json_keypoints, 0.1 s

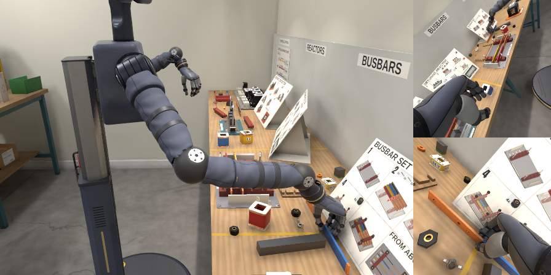R 576 -510 870, 0 0 -100, 99 -13 0, 4, tips 15 35 125, 21 56 126, 4 52 126, -13 51 122, -28 53 110. L 369 369 1122, 0 0 -100, -54 84 0, 24, tips 15 -27 124, 21 -66 125, 4 -66 125, -12 -67 121, -28 -69 109. Base. Camera 8 -1142 1464, 27 90 -36, 96 -29 -1
{"right": {"points": [574.9, -510.6, 989.7, 563.7, -508.8, 869.7, 587.4, -511.8, 869.8], "thumb": [14.9, 35.0, 124.8], "index": [20.9, 55.6, 125.6], "middle": [4.0, 52.2, 125.6], "ring": [-12.6, 51.0, 121.9], "little": [-27.6, 53.2, 109.6]}, "left": {"points": [369.1, 369.6, 1242.1, 357.0, 387.9, 1122.1, 380.9, 351.0, 1122.2], "thumb": [15.3, -27.4, 124.1], "index": [20.6, -66.2, 125.3], "middle": [4.0, -66.5, 125.5], "ring": [-12.4, -67.0, 121.5], "little": [-27.8, -69.2, 109.4]}, "base": [0.0, 0.0, 0.000]}

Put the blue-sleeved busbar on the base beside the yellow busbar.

{"right": {"points": [574.8, -510.7, 990.5, 565.4, -509.2, 870.5, 585.2, -511.7, 870.6], "thumb": [17.5, 57.8, 116.2], "index": [19.9, 44.0, 121.1], "middle": [4.0, 50.5, 123.0], "ring": [-12.6, 49.2, 121.9], "little": [-27.6, 51.4, 109.6]}, "left": {"points": [368.9, 369.5, 1242.3, 356.8, 387.9, 1122.3, 380.8, 350.9, 1122.3], "thumb": [15.4, -27.5, 124.2], "index": [20.6, -66.0, 125.3], "ring": [-12.1, -67.8, 122.1], "little": [-27.8, -69.4, 109.4]}}
